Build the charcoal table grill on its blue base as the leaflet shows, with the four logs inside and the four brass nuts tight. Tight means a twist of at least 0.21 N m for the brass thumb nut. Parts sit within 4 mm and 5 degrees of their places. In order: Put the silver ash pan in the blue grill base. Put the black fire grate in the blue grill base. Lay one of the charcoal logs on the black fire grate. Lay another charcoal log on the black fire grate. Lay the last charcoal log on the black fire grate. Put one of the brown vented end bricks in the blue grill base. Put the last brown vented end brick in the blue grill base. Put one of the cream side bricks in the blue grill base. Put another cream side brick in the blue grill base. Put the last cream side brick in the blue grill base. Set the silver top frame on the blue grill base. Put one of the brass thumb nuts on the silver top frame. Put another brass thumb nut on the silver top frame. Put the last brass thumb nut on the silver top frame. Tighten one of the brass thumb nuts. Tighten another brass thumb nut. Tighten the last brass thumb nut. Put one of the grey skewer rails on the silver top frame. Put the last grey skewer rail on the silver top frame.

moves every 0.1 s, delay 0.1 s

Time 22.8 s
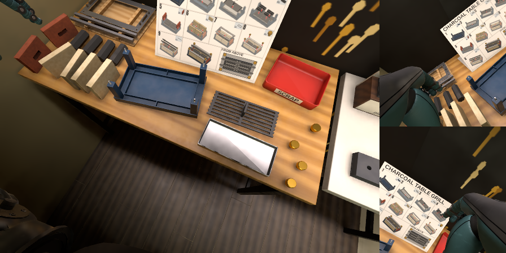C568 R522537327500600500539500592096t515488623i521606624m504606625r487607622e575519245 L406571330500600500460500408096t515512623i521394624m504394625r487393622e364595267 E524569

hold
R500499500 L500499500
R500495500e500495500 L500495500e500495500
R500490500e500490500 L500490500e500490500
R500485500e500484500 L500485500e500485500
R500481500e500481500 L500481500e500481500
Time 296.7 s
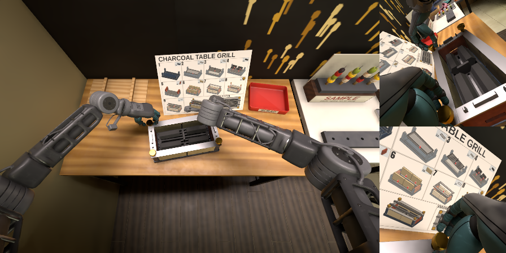C566 R524675343502600502531498595031t514523624i523569625m506571626r490541562e591608268 L458675330502600500406502465032t515477625i524430626m506430625r490459562e387614249 E501566

R501500500499454501500 L501500499500456500500e510531470
R501499501499455500500 L500500500501456501500r500500501
R501499502500459501500r500500501 L499499501501459501500
R501499502500465501500 L500500501501466500500
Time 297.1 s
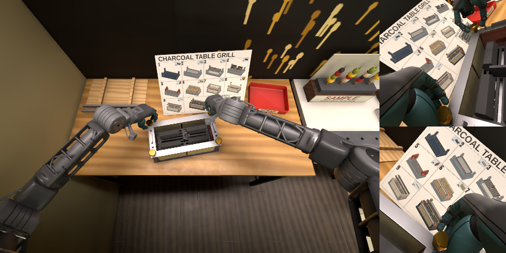C566 R524675343500600502457499590032t515523624i523570625m506571626r490540565e604599266 L458674330502600502453503412032t515477625i524430626m507430625r490459566e391627235 E501566

R501499503500471501500 L500500501501471500500
R500499503500473501500 L501500500500473501500
R500500501499473501500 L500500500500473501500
R500499501500472500500 L501500500500474501500
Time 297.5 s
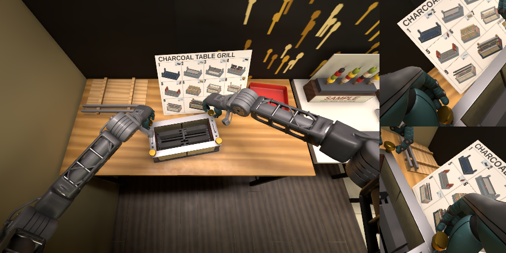C566 R525675343498600501423498564032t515523624i523570625m506571626r490540566e603595268 L458674330502600503494503400032t515477625i524430626m507430625r490459566e400634233 E501566

R499499501500472500500 L501501500500474501500
R499499501500471500500e483518501 L501501500500473501500
R500500500500465500500 L500500500500467501500
R500501500500459500500 L500500500500461500500
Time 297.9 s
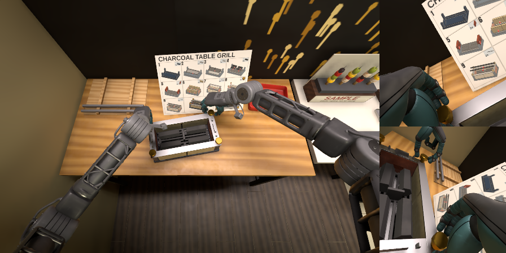C566 R524674344498600500404498527032t515523624i523570625m506571626r490540566e596601270 L458674330500600503533503406032t515477625i524430626m507430625r490459566e412639234 E501566

R500500501500459500500 L501500501500460500500
R499499501500462500500 L501500501499464501500e534500518
R500499500500473500500 L501499500499475501500
L500499500500489501500
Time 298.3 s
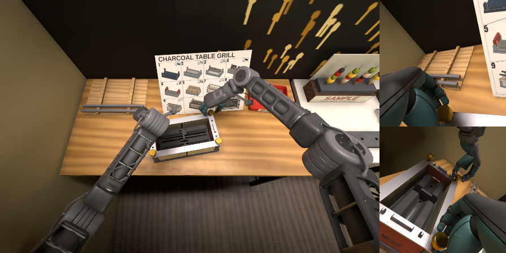C566 R524675343497600499404496472032t515523624i523570625m506571626r490540566e578601276 L458674331499600502577502437032t515477625i524430626m507430625r490459566e427641240 E501566

L500501499
R501501500500500499500 L500501500
hold
Rt500502500i500499500m500497499 Lt500496500i500504500m500502500
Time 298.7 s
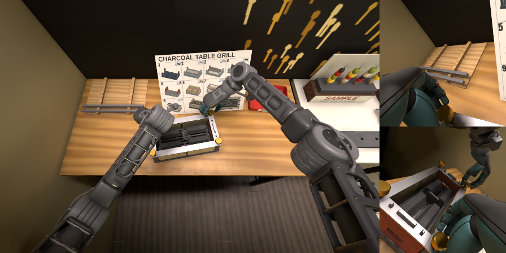C566 R524674344497600499406497467032t515523624i523570625m506571626r490540566e577600277 L458674331499600502580502441032t515477625i524430626m507430625r490459566e427641240 E501566

Rt500504500i500497500m500494499 Lt500494500i500507500m500505500
Rt500504500m500495500 Lt500494500i500507500
Rt500504500i500497500m500496500 L499499501500501500500t500495500i500502500m500505500
R500500500500501500500t500504500i500497500m500496500 Lt501497499i500504499m500501500
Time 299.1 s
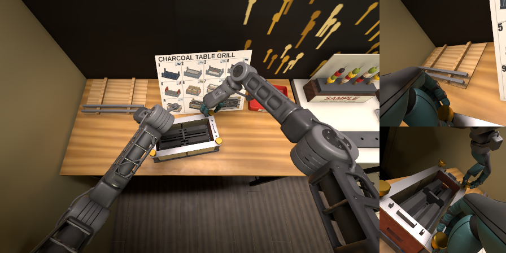C566 R524675344497600499406497467025t515527624i523568625m506566625r490540566e577600277 L458674331499600502580502440024t515472625i524434626m507434625r490459566e427641240 E501566

R500500500500512499500t500499500i500497500m500501500 L500500500500511500500t501490497i499507498m499504498r500500498
R500501500500526499500i500496500m500501500 L500500500500524500500t502483495i499509497m499506497r500500497
R500501499500536500500t500503499i500501500m500498499 L499500499500534500500r500500497e461496488
R500500500501541501500t501511498i500497499m500494498r500500498 L499500500500539500500t501482494i499509497m500507497r500500497
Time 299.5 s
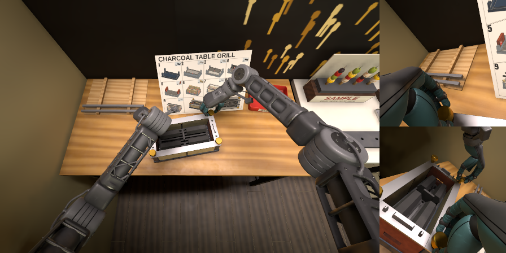C566 R524675343498600499400498491024t515526624i524565625m506566625r490540566e589602272 L458674331499600502564503423021t516471624i524436626m506435625r490459564e418640237 E501566

R501500500501541501500t502517496i499494498m500491497r500500497 L499500500500539500500t501481494i498509497r500500497
R500500500500537501500t503519495i499491498m499490497r500500497e528490490 L499500500500535500500r500500497
R499500500500532501500t503517495r500500497 L499500500500530499500t500482494r500500497
R499500500500530500500r500500497e514493494 L499500500500528499500r500499497
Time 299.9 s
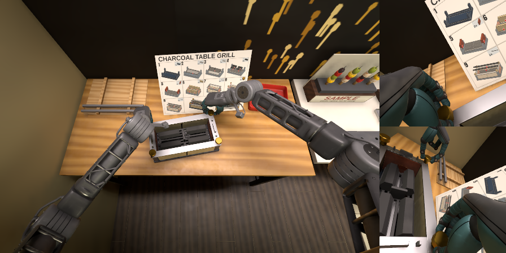C566 R525675343498600500411498545020t515529624i524565625m506564625r490540563e602599268 L458674330500600503517503401020t516471624i524436625m506435625r490459560e403636234 E501566

R500500499500530500500t502518495r500500497 L499500500500528499500
R499500499500530501500r500500497 L499500501500529500500
R499500500500530501500 L499500501500529500500r500499498e476480507
R499500500500532500500r500501497 L499500501500531500500
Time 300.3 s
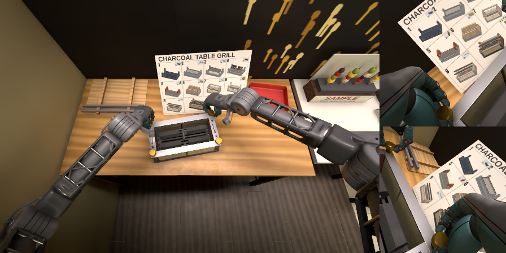C566 R525675343499600501437498578020t514529624i524565625m506564625r490540559e604600265 L458674330501600503476503403020t515471624i524436625m506435624r490458557e393629235 E501566

R499500500500538500500 L499500501500536499500
R499500500501544500500 L500500500500541499500
R499500501501546500500i498492497r500501499 L499500501500543499500
R499500501500546499500e468517507 L499500501500543500500
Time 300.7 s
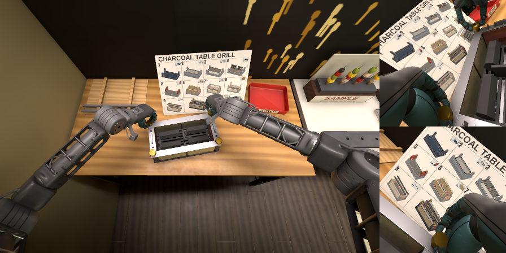C566 R524675343499600502489498599020t514529624i524565625m506564625r490541557e598609264 L458675330502600502429503429020t515471624i524436625m506435624r490458556e386620241 E501566

R499500501500548499500 L500500501500544500500
R500500501500551499500 L500500501499547500500
R500500501500553500500e448510511 L500500501499550500500
R500500501500553500500 L501500502499550500500
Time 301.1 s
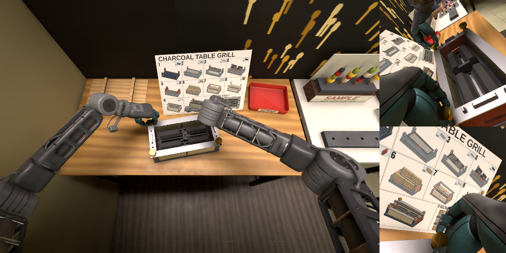C566 R524675343501600502555498583020t513529624i523564625m506564625r490542556e581614268 L458675330502600501401502487020t515471624i524436625m506435624r490458556e393616253 E501566

R500499501500553499500 L501500501500550500500
R500499502499553499500t505519494r499501500 L501500501500550500500t499482495r500499500e539482540
R500500501499548499500e442485510 L501500501499546500500
R500500500499541499500e450475511 L501499501499539500500
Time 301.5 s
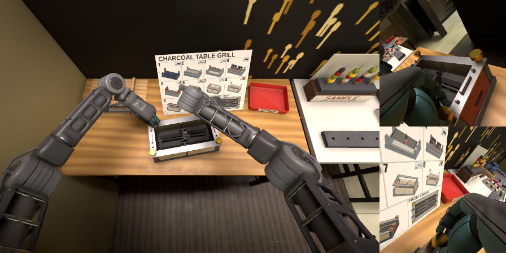C566 R524675344502600500597498523020t512529624i523564625m505564625r490543556e557612272 L458675330503600499417503555020t515471624i524436625m506435624r490457556e408610268 E501566

R500500500500528499500 L502499501500526501500
L502500501500512501500
hold
hold
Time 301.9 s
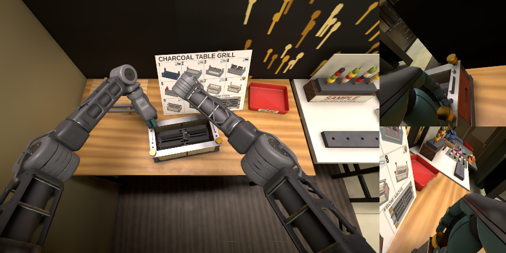C566 R524675344503600500600497491020t513529624i523565625m505564626r489543556e548607273 L458675331502600498438503578020t515471624i524436625m506435625r490457556e415607273 E501566

R501499500499499500500t505516495i499493498 L502500500500499500500t499484495i499508498m500506498
R501499501499495500500t502507498i500497499m500496498e509497503 L502500500500495500500t500493498i500504499m500503499
R501499501499482500500t500499500i500501500m500501500 L502500500500482500500t500501500i500499500m500499500
R501499501499467501500t499498500i500503500m500503500e544507501 L502500500500469500500t500502500i500497500m500497500
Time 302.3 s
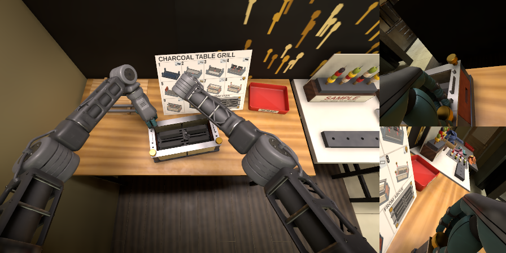C566 R524675344503600500600497496021t513528624i523565625m505564625r489543556e553608274 L458675330502600499433502575021t515472624i524436625m506435625r490457556e412609271 E501566

R500500499499456501500t500496500i500505500m500504500 L501500500500459500500t500504500i499495500m500495500
R501501498499451500500i500503500m500504500 L500500500499454500500m500497500e460511468
R501502497499449500500i499500500 L499501499499451500500m500499500
R501501499499449500500t501498500i500499500m500502500r500499503 L499500499500451500500t500501500i500498500r500501502
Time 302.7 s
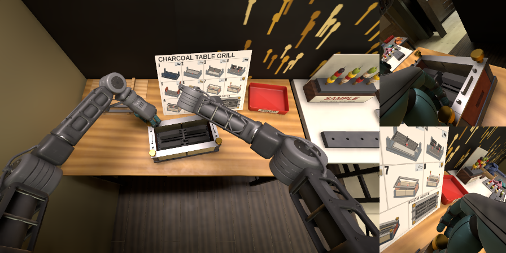C566 R524675343502600501582497557030t513524624i523569625m505569626r489543556e576609272 L458675330502600499403502524030t514476624i523431625m506431625r490457556e396614258 E501566

R501501499499449500500t501499500i501501501m501501500r501498506 L500500499501452499500r500501505
R500501499499450500500t501499500r501497507 L500500499501453499500m500499500r500501505
R500500500500452500500t501500500r500499505e540485491 L501500499500455499500r500501505e487512470
R501499500500454501500r500500504 L501500500500457500500t501500500m500499501r500501505e497519472
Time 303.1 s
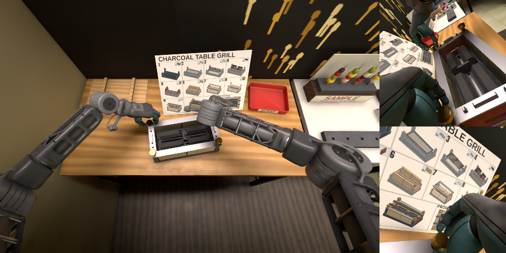C566 R524675343502600502523498597032t514523624i524570626m506570626r490540563e594605268 L458675330502600501410502456031t514476624i524430625m506430625r490458561e386617245 E501566

R502499500499455501500 L501501500500458500500r500502504
R501500500499455500500 L500500500501458500500r500501503
R500500501499458501500e513477503 L500500500501460500500
R501500502500465501500i500501500 L500500500501466500500
